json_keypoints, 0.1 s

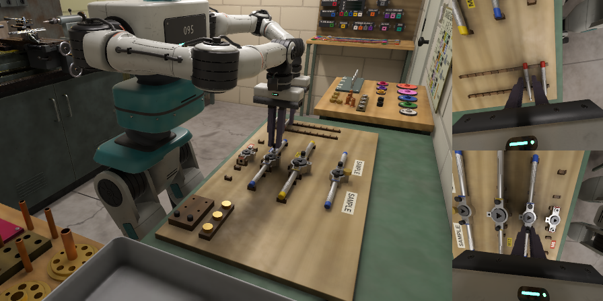R 394 54 75, 0 0 -100, -100 3 0, 12. L 349 325 43, 0 0 -100, -100 -2 0, 23. Base. Camera 656 -789 483, -40 80 -45, 89 45 0
{"right": {"points": [393.9, 54.7, 194.8, 410.0, 53.7, 74.9, 378.4, 54.6, 74.8]}, "left": {"points": [349.3, 325.0, 162.5, 327.5, 325.1, 42.6, 370.6, 325.8, 42.5]}, "base": [0.0, 0.0, 0.000]}

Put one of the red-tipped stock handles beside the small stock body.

{"right": {"points": [394.0, 54.7, 187.8, 407.0, 51.7, 67.9, 381.4, 56.5, 67.8]}, "left": {"points": [349.2, 325.0, 156.5, 339.0, 325.3, 36.5, 359.1, 325.6, 36.5]}, "base": [-0.1, 0.0, 0.000]}
